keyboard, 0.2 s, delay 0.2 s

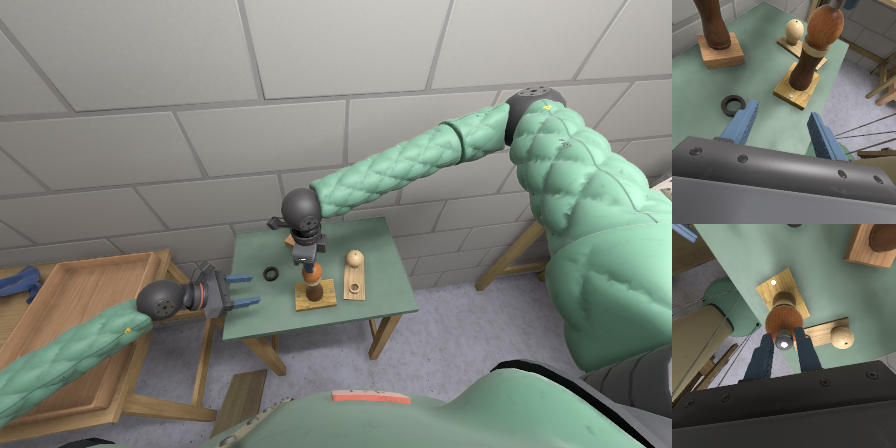R -66 577 351, 0 100 -1, 11 0 99, 29. L -236 648 308, 72 57 39, 48 0 -88, 65. Head -9 49. Camera 790, 0 76 65, 100 0 0

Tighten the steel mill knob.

R> x29
